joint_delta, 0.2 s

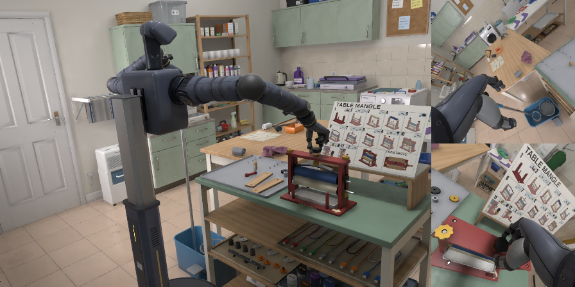R joints 43 97 -65 100 78 -32 21, 452 -555 249, -1 0 -100, 99 -14 -1, 28, tips 15 17 124, 15 77 126, 6 43 74, -10 40 66, -22 40 58. L joints 78 84 -42 128 86 -93 42, 410 345 512, 0 1 -100, -100 0 0, 75, tips 15 -2 125, 24 -92 125, 6 -92 126, -10 -40 66, -21 -40 59. Torso joints 904. Base. Camera -816 -1355 701, 63 73 -26, 74 -67 -8

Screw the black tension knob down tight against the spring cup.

R507491497444733505158500t500500500i500500500m500500500r500500501l501500501 L500500500500500500500501t500500500i500500500m500500500r500500500l500500499 B500500500
